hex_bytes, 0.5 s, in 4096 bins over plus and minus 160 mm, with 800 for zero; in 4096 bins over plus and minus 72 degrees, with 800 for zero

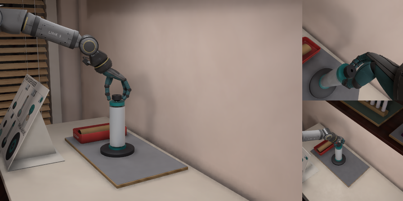R -123 258 1191, -2 100 -1, 92 2 40, 42, tips 13 12 104, 18 67 105, 3 66 105. Base. Camera 1241, 0 22 98, 100 -1 0

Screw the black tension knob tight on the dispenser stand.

7FD8047E97F37F02E09A67FF86A8008007A48008007A87FF800800800
